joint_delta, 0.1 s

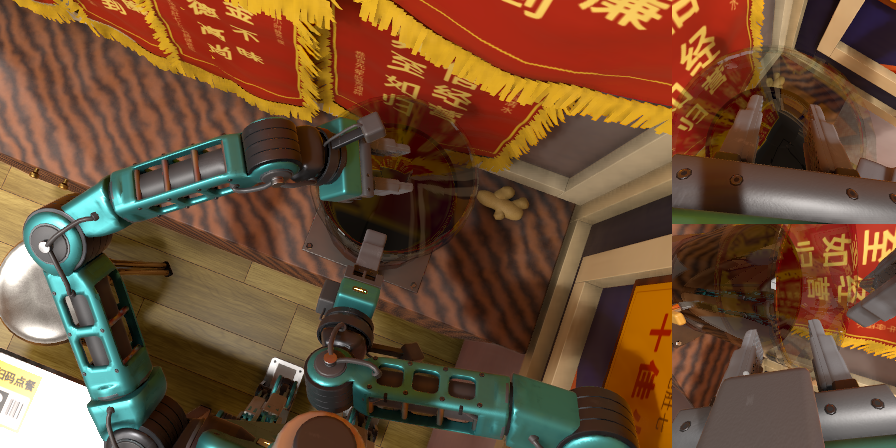R joints 131 13 -89 118 78 -92 13, 395 24 370, 81 4 -59, 59 3 81, 47. L joints 119 36 -90 88 -58 60 -11, 509 29 414, 31 -68 -67, -91 -41 -1, 41. Torso joints 272. Camera 293 28 1267, 14 6 -99, 36 -93 -1

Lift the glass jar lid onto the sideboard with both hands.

L500502500506499499503490
